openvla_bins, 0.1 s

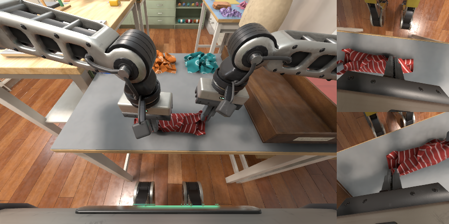R 115 14 374, -12 60 79, -99 -16 -3, 2. L -43 43 351, 5 61 79, -99 -8 12, 2. Base. Head 0 53. Camera 351, 0 -61 -80

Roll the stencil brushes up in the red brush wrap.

127 124 125 128 128 128 4 123 121 127 128 130 126 10 128 128 128 128 128
